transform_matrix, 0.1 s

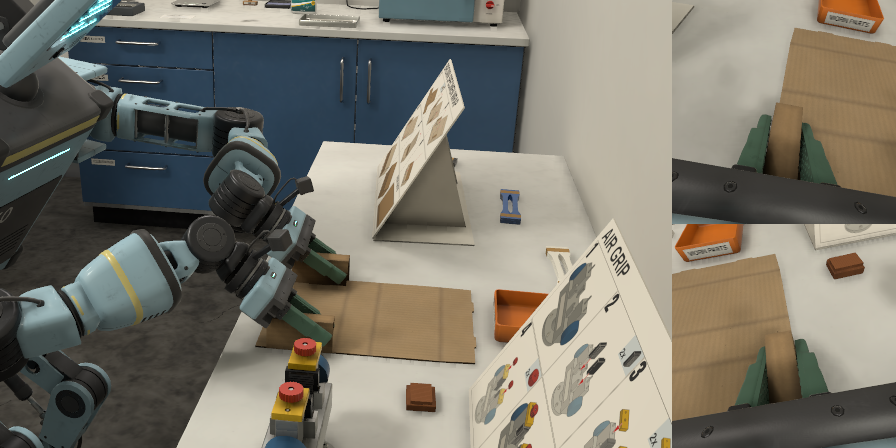R 740 -140 29, 81 11 -58, 18 -98 7, 24. L 700 68 26, 79 19 -58, 18 -98 -8, 28. Base. Camera 1056 -1151 640, -26 88 -39, 96 30 2
right matrix: 0.558 0.182 0.810 0.740 0.158 -0.981 0.112 -0.140 0.815 0.065 -0.576 0.029; gripper: 0.024
left matrix: 0.582 0.177 0.794 0.700 0.041 -0.981 0.189 0.068 0.812 -0.077 -0.578 0.026; gripper: 0.028
base: 0.000 0.000 0.000

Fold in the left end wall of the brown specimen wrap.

right matrix: 0.557 0.186 0.809 0.742 0.160 -0.980 0.115 -0.144 0.815 0.066 -0.576 0.026; gripper: 0.015
left matrix: 0.576 0.191 0.795 0.702 0.040 -0.978 0.206 0.063 0.817 -0.087 -0.571 0.024; gripper: 0.027
